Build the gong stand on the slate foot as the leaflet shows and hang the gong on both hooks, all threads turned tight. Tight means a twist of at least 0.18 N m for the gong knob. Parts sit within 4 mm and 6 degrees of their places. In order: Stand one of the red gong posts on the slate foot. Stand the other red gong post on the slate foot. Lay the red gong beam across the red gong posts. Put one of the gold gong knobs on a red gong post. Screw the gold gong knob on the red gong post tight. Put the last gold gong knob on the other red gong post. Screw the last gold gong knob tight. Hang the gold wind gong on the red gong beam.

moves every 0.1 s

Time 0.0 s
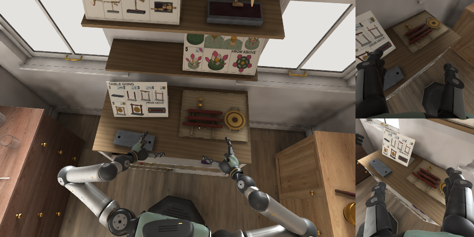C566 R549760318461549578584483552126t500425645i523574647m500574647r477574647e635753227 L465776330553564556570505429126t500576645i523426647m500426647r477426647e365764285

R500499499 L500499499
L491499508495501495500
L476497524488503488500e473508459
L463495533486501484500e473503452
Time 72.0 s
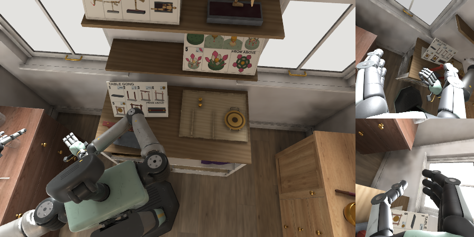C566 R338804345433536564476407528034t500474645i523526647m500525647r477526647e440765367 L294743333521557580591458506126t500576645i523426647m500426647r477426647e291732208

Rt500469505i500545501m500530504r500542502
Rt500456500i500559492m500541500r500564488
Rt500460496i500557480m500537496r500557480
Rt500474495r500530486
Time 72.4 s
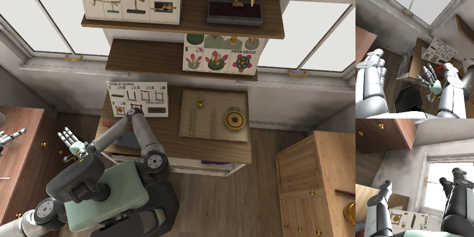C566 R338804345433536564476407528117t500433648i523590639m500568648r477591638e441765367 L294743334521557580591458506126t500576645i523426647m500426647r477426647e291732208

Rt500486496r500513491
Ri500508493r500508493
Rt500498499r500507494
R508496507498503503500t500503500m500497500
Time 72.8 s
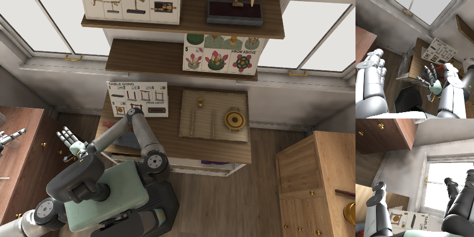C566 R338803345433536565477407528126t500425645i523602630m500573647r477601630e440765367 L294743334521557580591458506126t500576645i523426647m500426647r477426647e291732208

R520489522493511509500t500507500m500493500
R530484534489516514500t500509500m500490500
R533483538488518515500t500510499m500490499
R534482539488519515500t500509499m500490499
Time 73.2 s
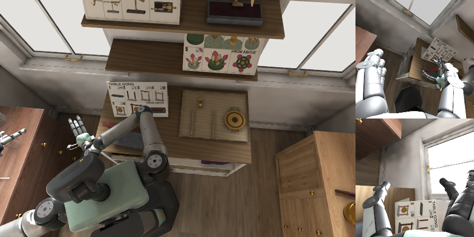C566 R350797360442535574504411545108t500435645i523602629m500561647r477602629e452767371 L294743334521557580591458506126t500576645i523426647m500426647r477426647e291732208

R533484537489518515500t500508499m500490500
R534485537490517515500t500507499m500490500
R536485538490516516500t500507500m500489501
R537487537490516516500t500507500m500488500
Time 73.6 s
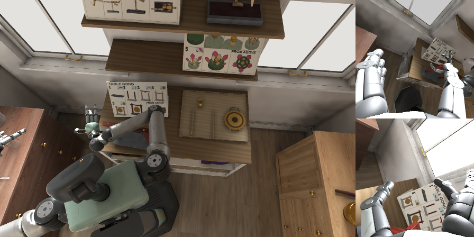C566 R365791376454536581536424554088t500443645i523602629m500549647r477602629e468769373 L294743333521557580591458506126t500576645i523426647m500426647r477426647e291732208

R537488537490516515500t500508500m500488500
R537490535491515515500t500508500m500489500
R540492534491515516500t500509500m500489500
R541494533492515516500t500509500m500489500
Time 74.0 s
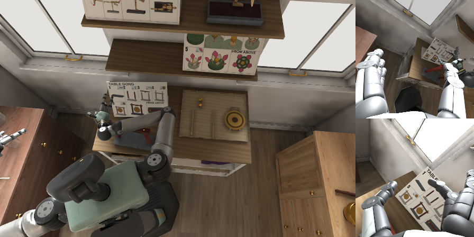C566 R382787392464539585564444553066t500452645i523602629m500535647r477602629e485773372 L294743334521557580591458506126t500576645i523426647m500426647r477426647e291732208

R542497533492515516500t500509500m500495500
R543498532493515516500t500509500m500495500
R544500530493515516500t500509500
R544501528494515516500t500510500m500498500
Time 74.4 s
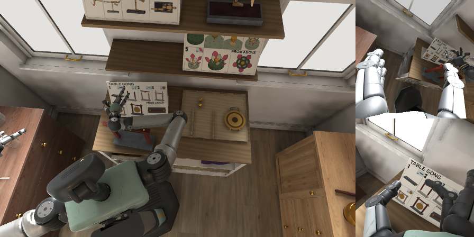C566 R400788406474542587585468541050t500462645i523602629m500529647r477602629e502776367 L294743334521557580591458506126t500576645i523426647m500426647r477426647e291732208

R546504527495516516500t500503500i500500501m500495499
R547505526496516516500t500511498i500497503m500481495r500496503
R548506525497516515500t500502500i500500501m500501500r500501500
R547506524497515514500t500502500m500502501
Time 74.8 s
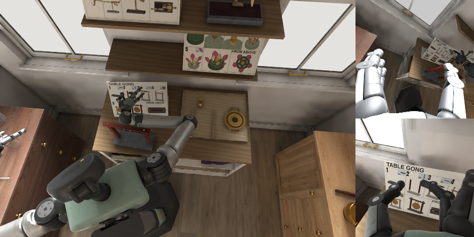C566 R420790417485543589598491520036t500468645i523602630m500522645r477601630e516776361 L294743334521557580591458506126t500576645i523426647m500426647r477426647e291732207

R548506524498516514500t500501500i500501499m500510502
R547506523499516514500t500501500
R549504523500516513500i500502498
R548505522500516512500
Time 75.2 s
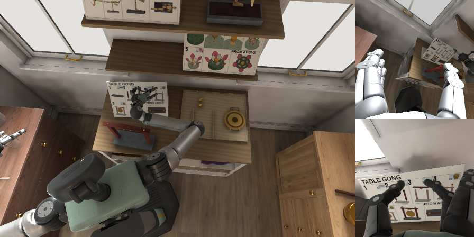C566 R441793427498543590599512497042t500469645i523601631m500529646r477602629e526778353 L294743334521557580591458506126t500576645i523426647m500426647r477426647e291732208

R548504522501517512500
R549505522501518511500
R549504522500517510500
R550505522500518509500
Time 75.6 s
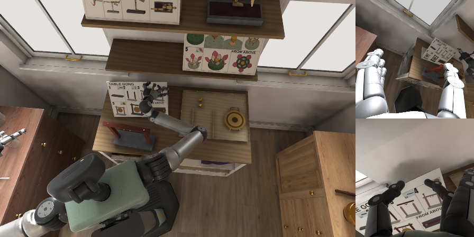C566 R462795437514544589592528472042t500469645i523601631m500529646r477602629e530783346 L294743334521557580591458506126t500576645i523426647m500426647r477426647e291732208

R549507520500518509500
R548506519499517507500
R549510517496517507500
R550511515494517506500
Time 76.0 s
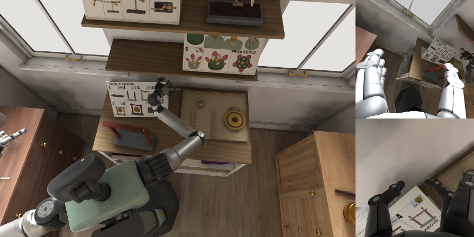C566 R483799445531549581578536449042t500469645i523601631m500529646r477602629e527790341 L294743334521557580591458506126t500576645i523426647m500426647r477426647e291732208

R551515512492516505500
R549518509490513504500
R547522504486510504500
R545525500483508504500
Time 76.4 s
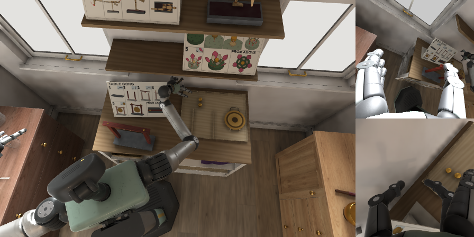C566 R504808448540565565565530430042t500469645i523601631m500529646r477602629e519800338 L294743334521557580591458506126t500576645i523426647m500426647r477426647e291732208

R543528497481504505500
R542532494479501505500
R538535491479497505500
R536536489478493507500
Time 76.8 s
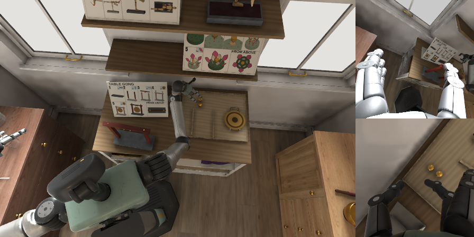C566 R521823445534584541564511424042t500469645i523601631m500529646r477602629e507806339 L294743334521557580591458506126t500576645i523426647m500426647r477426647e291732208

R534537488478491508500
R534538487479490509500
R533538487481490512500
R533538486482489514500
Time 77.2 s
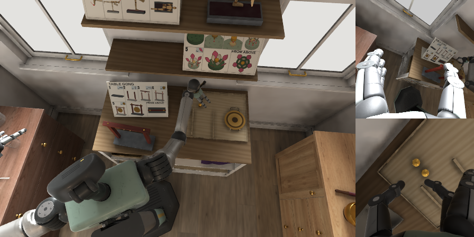C566 R536840439514598516574501433042t500469645i523601631m500529646r477602629e501804345 L294743334521557580591458506126t500576645i523426647m500426647r477426647e291732208

R530537486483489513500
R526531488485490511500
R514517492492494507500
hold
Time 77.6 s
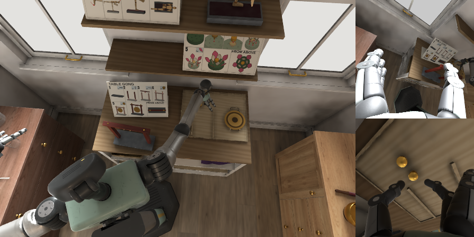C566 R544851435499600500582501443042t500469645i523601631m500529646r477602629e505793354 L294743334520557580591459506126t500576645i523426647m500426647r477426647e291732207

hold
hold
hold
hold
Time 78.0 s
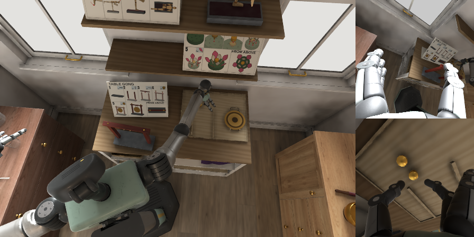C566 R544850435500600500582501442042t500469645i523601631m500529646r477602629e505794354 L294743334521557580591458506126t500576645i523426647m500426647r477426647e291732208

hold
hold
hold
hold
hold
hold
R500499499
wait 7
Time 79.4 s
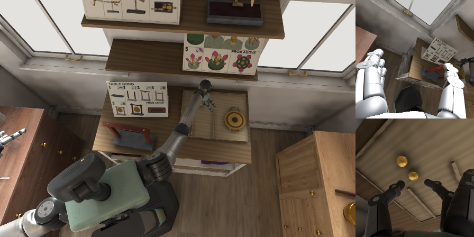C566 R544850435500600500582501442042t500469645i523601631m500529646r477602629e505794354 L294743334521557580591458506126t500576645i523426647m500426647r477426647e291732208

R498510499
R496520499499500499500
R497522499
R499517500
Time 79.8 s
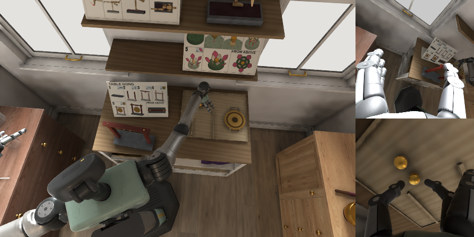C566 R543858435500600499582499442042t500469645i523601631m500529646r477602629e504794354 L294743334521557580591458506126t500576645i523426647m500426647r477426647e291732208

R500514499
R500511499
R500506499
hold
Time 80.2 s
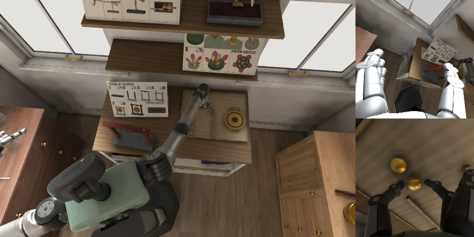C566 R543862435500600499582499442042t500469645i523601631m500529646r477602629e504793355 L294743334521557580591458506126t500576645i523426647m500426647r477426647e291732208

hold
Rt500501500i500502498m500499500
Rt500505500m500495500
Rt500508500m500492500
Rt500511500m500489500
Rt500502500m500497500
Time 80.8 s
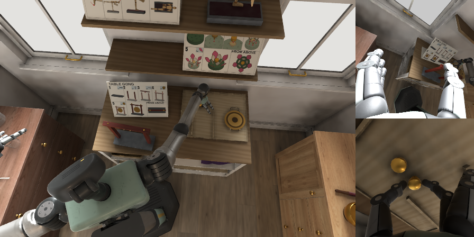C566 R543862435500600499582499442029t500475645i523600632m500522646r477602629e504793355 L294743334521557580591458506126t500576645i523426647m500426647r477426647e291732208

Rt500507498i500501499m500490497r500497503
Rt500512496i500498502m500482493r500494505
Rt500516494i500495504m500477490
R500498499t500515495i500493505m500479491r500494505
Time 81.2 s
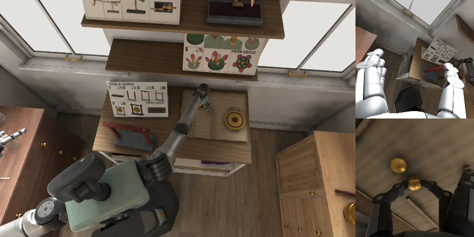C566 R543863435500600499582499442023t500478644i523598634m500519646r477598633e504793355 L294743334521557580591458506126t500576645i523426647m500426647r477426647e291732208

R500492499t500515495i500493505m500478491r500494505
R500484499i500493505r500493505
R500473499i500493504r500493505
R500463499i500494504
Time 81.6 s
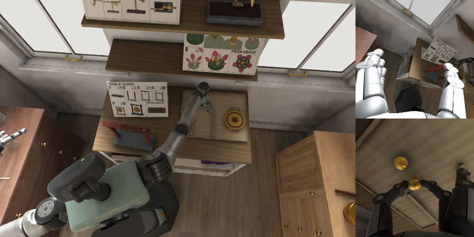C566 R542856435500600500582499442022t500479644i523589640m500519646r477590639e504794354 L294743334521557580591458506126t500576645i523426647m500426647r477426647e291732208

R501457499r500495503
R501458499i500496502r500497502
R500472499i500498501
Rr500498501
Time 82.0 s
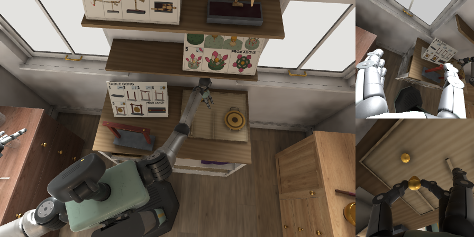C566 R542840435501600500582499442022t500479644i523583643m500519646r477587641e505793354 L294743334521557580591458506126t500576645i523426647m500426647r477426647e291732208

Ri500498501r500499500
hold
Rr500498501
Rr500496502
hold
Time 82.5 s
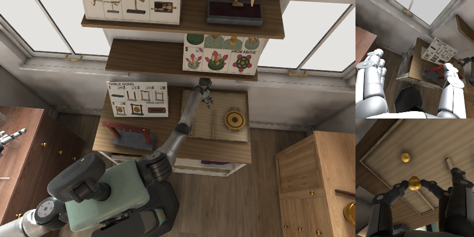C566 R542840435501600499582499442022t500479644i523582644m500519646r477582643e505793354 L294743334521557580591458506126t500576645i523426647m500426647r477426647e291732208

hold
Ri500499500r500497501
hold
Ri500498501r500497501
Ri500497501
hold
R497494502500497496500
R489485510501490488500
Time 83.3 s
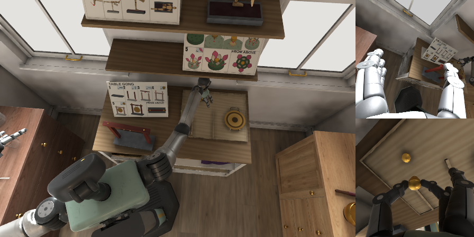C566 R542839436505600500584495445022t500479644i523578645m500519646r477578645e505793354 L294743334520557580591458506126t500576645i523426647m500426647r477426647e291732208

R483478517501483482500
R480476519501481480500
R481476518501482480500
R481476518501481479500
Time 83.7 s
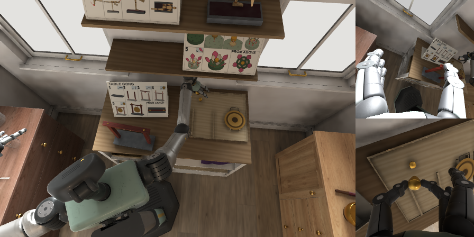C566 R533829445535594506590469470022t500479644i523577645m500519646r477578645e506793353 L294743334521557580591458506126t500576645i523426647m500426647r477426647e291732208

R482477518501481480500
R481477518502481481500
R481476517502481481500
R480476516501480481500
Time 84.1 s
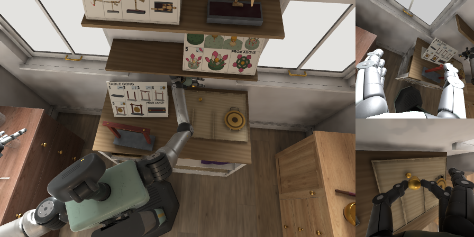C566 R525819454557579521582442495022t500479644i523578645m500519646r477578645e510790354 L294743334521557580591458506126t500576645i523426647m500426647r477426647e291732207

R480477515501480482500
R480476515501480482500
R480475515500479482500
R481476515500479482500
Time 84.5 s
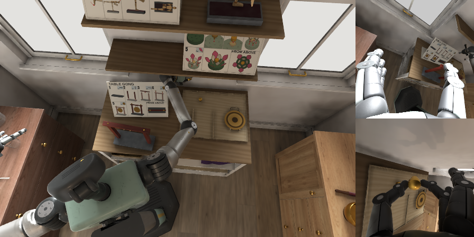C566 R517809461567562541560422518022t500478644i523578645m500519646r477578645e516784356 L294743334521557580591458506126t500576645i523426647m500426647r477426647e291732207

R480477514500479482500
R479478511499479482500
R478480508497480482500
R477482504496481482500
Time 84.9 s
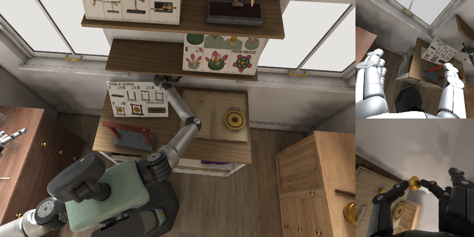C566 R507800466566544561528410534022t500478644i523578645m500519646r477578645e521776358 L294743334521557580591458506126t500576645i523426647m500426647r477426647e291732207

R476483503495480482500
R476483502494480482500e507477506
R475483502494480481500e506475507
R475484501494481482500e506477506
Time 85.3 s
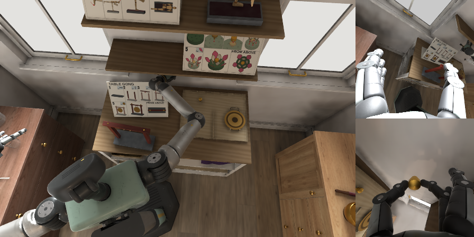C566 R496793468557532576490411545022t500478644i523578645m500519646r477578645e525766360 L294743334521557580591458506126t500576645i523426647m500426647r477426647e291732208

R474487498493482481500
R474488494493482480500
R472489492493482480500
R473489491493483480500
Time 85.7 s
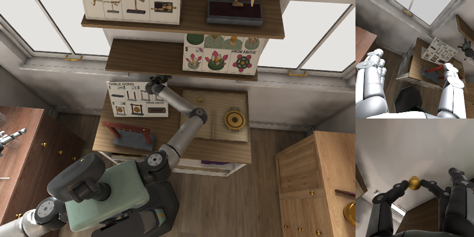C566 R483788466543526586453425546022t500478644i523578645m500519646r477578645e527756361 L294743334521557580591458506126t500576645i523426647m500426647r477426647e291732208

R473491491493483480500
R473491491493483479500
R473491490493483479500
R475492488494484479500
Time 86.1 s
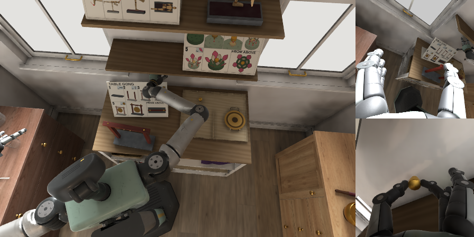C566 R471785462528524593421450537022t500478644i523578645m500519646r477578645e528748362 L294743334521557580591458506126t500576645i523426647m500426647r477426647e291732208

R477493487495484479500
R478493487495484479500
R478493486496484478500
R478494486496484478500e500482502
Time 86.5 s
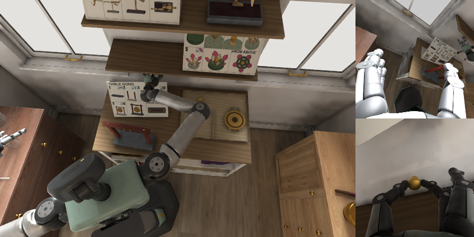C566 R461782457513524596403482517022t500478644i523578645m500519646r477578645e529741362 L294743334521557580591458506126t500576645i523426647m500426647r477426647e291732208

R479494486496484479500e500483500
R479494486496484479500
R479495485497483478500
R481497485498483478500
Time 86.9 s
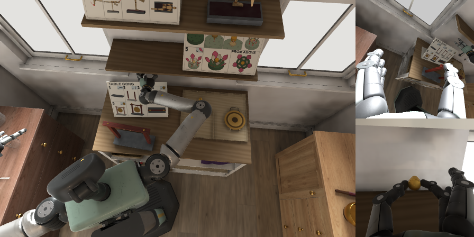C566 R451781451497528596401515493022t500479644i523578645m500519646r477578645e530734362 L294743334521557580591458506126t500576645i523426647m500426647r477426647e291732207

R482497484499482478500
R482497484500482479500
R482498484501482479500
R482498484500482479500
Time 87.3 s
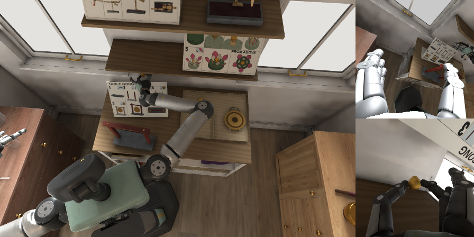C566 R442780444481532593417545468022t500479644i523578645m500519646r477578645e532731360 L294743334521557580591458506126t500576645i523426647m500426647r477426647e291732207

R486498487500485484500e500491500
R493498493500492492500e499493500
R499499498500498498500
hold
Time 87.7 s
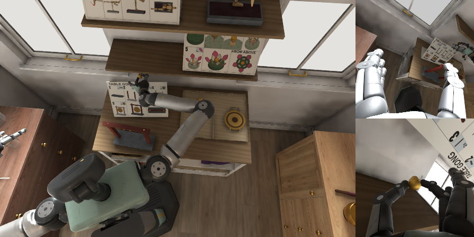C566 R439780442475535590426554459022t500479644i523578645m500519646r477578645e532728359 L294743334521557580591458506126t500576645i523426647m500426647r477426647e291732208

hold
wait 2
R502498499
hold
hold
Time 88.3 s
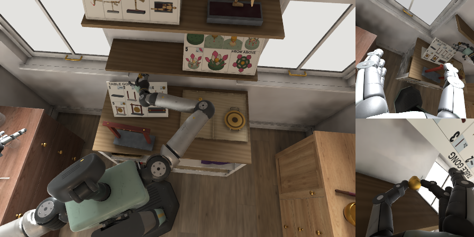C566 R439780442475535590426554459022t500479644i523578645m500519646r477578645e533728359 L294743334521557580591458506126t500576645i523426647m500426647r477426647e291732208

hold
R493499493501492491500
R485498486502484483500e502498498
R483498482503481481500e505503496
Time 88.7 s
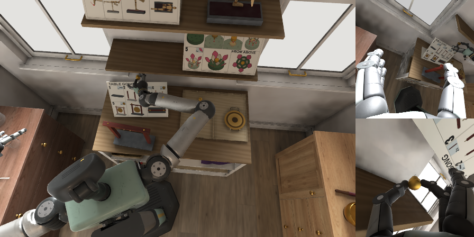C566 R435780438467538587443565450022t500479644i523578645m500519646r477578645e533728358 L294743334521557580591458506126t500576645i523426647m500426647r477426647e291732208

R483498481505480481500
R483499481506479482500
R482498482506479483500
R483498482505479483500
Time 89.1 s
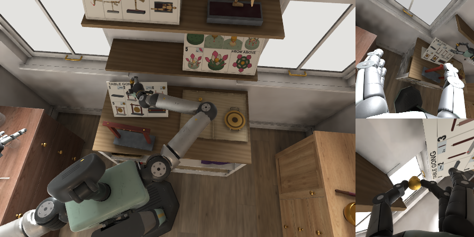C566 R427780430452542577480580444022t500479644i523578645m500519646r477578645e535729357 L294743334521557580591458506126t500576645i523426647m500426647r477426647e291732208

R482498482506479483500
R483498482506479483500
R483498482506479483500
R484498482507479485500e494489503
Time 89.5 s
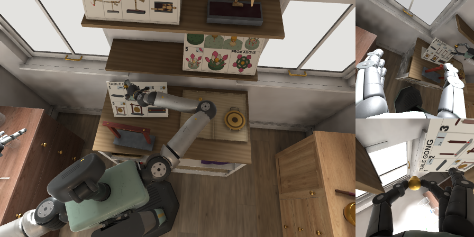C566 R418780422441549564519585452022t500479644i523578645m500519646r477578645e534726357 L294743334521557580591458506126t500576645i523426647m500426647r477426647e291732208

R486500481507478486500
R487500480507477486500
R487500481508477486500
R487500481508477487500
